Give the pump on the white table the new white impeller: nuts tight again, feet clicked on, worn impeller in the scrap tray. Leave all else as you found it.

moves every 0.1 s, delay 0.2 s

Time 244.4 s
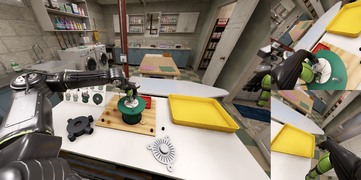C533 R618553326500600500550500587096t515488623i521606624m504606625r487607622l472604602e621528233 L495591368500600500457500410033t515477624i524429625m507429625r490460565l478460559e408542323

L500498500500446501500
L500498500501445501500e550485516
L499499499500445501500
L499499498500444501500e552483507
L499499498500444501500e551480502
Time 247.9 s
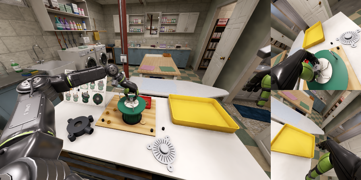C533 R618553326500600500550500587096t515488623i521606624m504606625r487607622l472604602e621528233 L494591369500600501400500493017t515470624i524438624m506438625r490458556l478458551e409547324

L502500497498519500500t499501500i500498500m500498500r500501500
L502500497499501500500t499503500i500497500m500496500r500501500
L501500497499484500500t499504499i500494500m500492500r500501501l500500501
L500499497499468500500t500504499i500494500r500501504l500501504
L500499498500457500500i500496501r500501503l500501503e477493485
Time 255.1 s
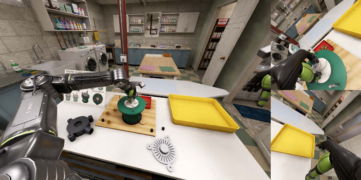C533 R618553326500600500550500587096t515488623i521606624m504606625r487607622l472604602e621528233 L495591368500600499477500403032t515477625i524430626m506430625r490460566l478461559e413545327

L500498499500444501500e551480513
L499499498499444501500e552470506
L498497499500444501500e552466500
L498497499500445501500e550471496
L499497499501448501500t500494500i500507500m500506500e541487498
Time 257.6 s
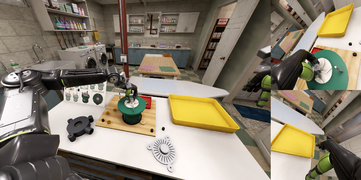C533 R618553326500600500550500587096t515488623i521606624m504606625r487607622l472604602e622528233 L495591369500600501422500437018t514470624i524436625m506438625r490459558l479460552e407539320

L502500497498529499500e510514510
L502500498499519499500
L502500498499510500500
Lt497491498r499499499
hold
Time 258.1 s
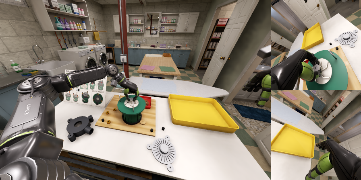C533 R618553326500600500550500587096t515488623i521606624m504606625r487607622l472604602e621528233 L495591369501600501400501491019t518471625i524438625m506437625r490458556l478459551e409547324

hold
L501500498499511500500t496488497m500504498
L501500498499523500500t496482494i499504499m500507497r500500501
L502500498498529501500t496480494i499505499m499508497
L502500498498529501500
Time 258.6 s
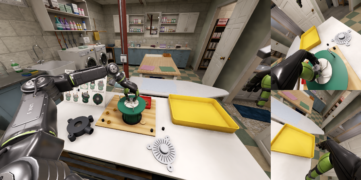C533 R618553326500600500550500587096t515488623i521606624m504606625r487607622l472604602e621528233 L494591369501600501400501505018t518471625i524437625m506437625r490457556l478458551e410548325

L503499498499519500500r500500499
Lt497482494i499506498
L502499496
hold
Lt497486496i500504499m501505498
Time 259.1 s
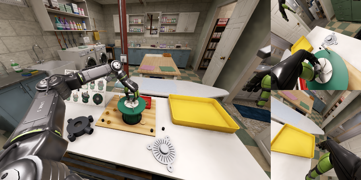C533 R618553325500600500550500587096t515488623i521606624m504606625r487607622l472604602e621528233 L494591369501600501407500537016t517470624i523437625m505439625r490457556l478458551e418549330

Lt499495499i500501500m500502500
Lt500501500i500499500m500499500
Lt500503500i500497500m500497500
Lt499504500i500495500m500494500
Lt498508499i500492500m500489500r500500503l500501504
Lt498507499i500493500m501492500r500501504l500501503
Lt498504499r500502507l501502505
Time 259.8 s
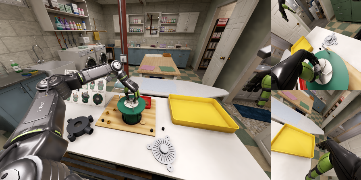C533 R618553325500600500550500587096t515488623i521606624m504606625r487607622l472604602e621528233 L495591368501600501407500537026t517475625i524433625m505434625r490457556l478459551e418549330

Lt499500500r500501504l500500503
Lr500499503l500500503
Lr500500502l500500502
Lr500500502
Ll501500501
Lr500501501l501500501
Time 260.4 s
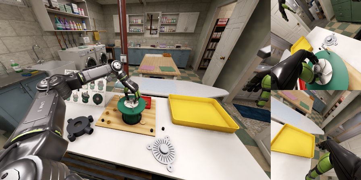C533 R618553325500600500550500587096t515488623i521606624m504606625r487607622l472604602e621528233 L495591368500600500407500537037t515479624i524428625m506428625r490459564l478460558e418549330

L500497499r500501501
L500492499l500500501
L499485499r500500501l500501501e502493500
L496474497500495500500e496488496
L489465495500487500500e487487491
L472470492500478500500
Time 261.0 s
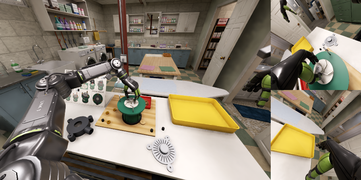C533 R618553325500600500550500587096t515488623i521606624m504606625r487607622l472604602e621528233 L494587368500600500407500536037t515479624i524428625m506428625r490460566l478461559e418547330

L456481488500472500500
L448492486500469500500
L447499487499469500500
L448504487499469500500
L449508487500468500500
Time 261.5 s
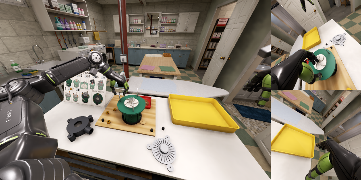C533 R618552325500600500550500587096t515488623i521606624m504606625r487607622l472604602e621528233 L477576364500600501400500495037t515479624i524427625m506428625r490460566l478461560e399547316

L450511486500468500500
L450512486499469500500
L451515487499469501500e483525458
L452518487500469501500
L452521487500469500500
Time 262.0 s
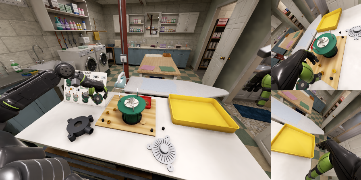C533 R618552326500600500550500587096t515488623i521606624m504606625r487607622l472604602e621528233 L445582357501600500425501434037t515479624i524427625m506428625r490460566l478461560e381560291

L454523488499469501500
L456527488499469501500e497516461
L458530489500469501500e499516462
L461535489500468501500e501510467
L466539490500469501500e502508473
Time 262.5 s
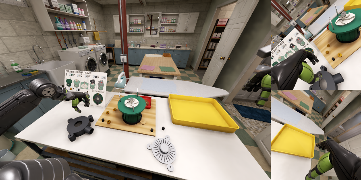C533 R618553326500600500550500587096t515488623i521606624m504606625r487607622l472604602e621528234 L419596351501600500476500403037t515479624i524427625m506428625r490460566l478461560e377572268

L476539493500472501500e502507483
L485537495500475500500e502505493
L492528497500482500500e501503499
L497517498500489501500e500502502
L500507499500495501500
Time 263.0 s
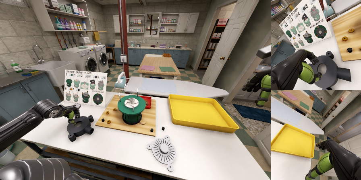C533 R618553326500600500550500587096t515488623i521606624m504606625r487607622l472604602e621528234 L405617348501600500529500404037t515479624i524427625m506428625r490460566l478461560e377577255

L501501499
hold
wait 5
Lt500502501i500496501m500499501
Lt500515502i500482500m500489501r500500504l501500501
Lt498534497i499462493m500470497r498491529l501500516
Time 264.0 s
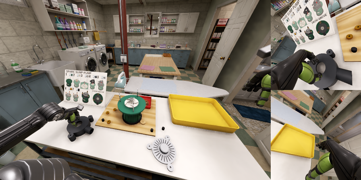C533 R618552326500600500550500587096t515488623i521606624m504606625r487607622l472604602e621528234 L404620348500600500535500406037t515479624i524427625m506428625r490460566l478461560e377577256

Lt499546487i497457487m499454489r496456547l497479541
Lt500541481i497465484m498459485r496419534l490439539
Li498479487r498423509l489416506
Lt501510491m499487492r502459493l491438484
Li500496497r502482491l499472480
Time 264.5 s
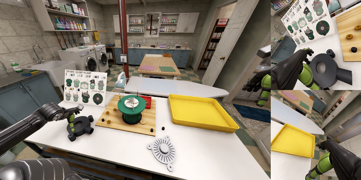C533 R618552326500600500550500587096t515488623i521606624m504606625r487607622l472604602e621528234 L404620348500600500535500406096t514531612i521377612m505378614r485400616l472421607e377577256

Ll501492491
L502502500501500500500
L502508500503500501500
L502514500504499502500
L502520500
